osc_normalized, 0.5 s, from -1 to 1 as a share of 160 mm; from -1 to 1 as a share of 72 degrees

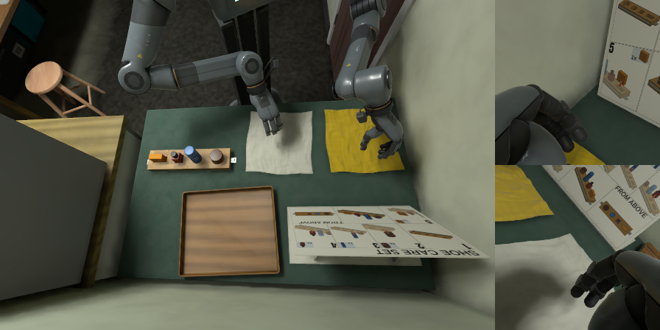R 371 -86 75, 1 2 -100, 100 0 1, 64, tips 16 6 124, 27 87 125, 6 87 124, -16 87 121. L 637 138 136, 17 -27 -95, -74 -67 6, 36, tips 17 -20 124, 26 -73 125, 6 -73 125, -15 -73 121. Base. Camera 761 -252 827, -34 2 -94, 39 91 -12

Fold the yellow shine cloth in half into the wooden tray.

[-0.002, -0.005, -0.001, 0.000, 0.000, 0.000, -0.34, 0.000, 0.000, 0.000, 0.000, 0.000, 0.000, 0.000, 0.000, 0.000, 0.000, 0.000, 0.000, 0.003, -0.003, 0.003, 0.000, 0.000, 0.000, 0.24, 0.000, 0.000, 0.000, 0.000, 0.000, 0.000, 0.000, 0.000, 0.000, 0.000, 0.000, 0.000, 0.019, 0.001, 0.120]
